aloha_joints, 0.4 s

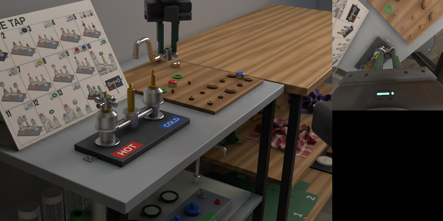R joints -73 39 76 0 66 73, 278 496 185, 0 0 -100, 1 -100 0, 23. Torso joints 476. Base. Camera -925 768 546, 89 -20 -40, -21 -98 1
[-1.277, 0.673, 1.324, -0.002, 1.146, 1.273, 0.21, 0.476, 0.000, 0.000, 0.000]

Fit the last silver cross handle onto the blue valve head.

[-1.383, 0.722, 1.232, -0.002, 1.190, 1.369, 0.00, 0.476, 0.000, 0.000, 0.000]
